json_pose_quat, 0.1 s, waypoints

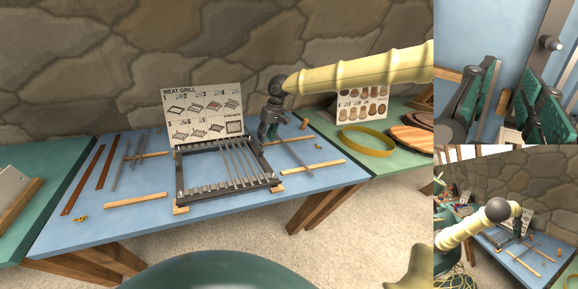R 671 -242 107, -1 1 -100, -22 98 1, 34. Base. Head -1 41. Camera 135 -2 522, 76 -1 -65, -2 -100 0
{"arm": {"position": [0.671, -0.242, 0.107], "rotation": [0.003, 0.108, -0.994, -0.004], "gripper": 0.034}, "base": [0.000, 0.000, 0.000], "head": [-0.018, 0.708]}

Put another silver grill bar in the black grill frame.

{"arm": {"position": [0.699, -0.343, 0.107], "rotation": [0.000, 0.107, -0.994, 0.000]}, "head": [-0.004, 0.708]}
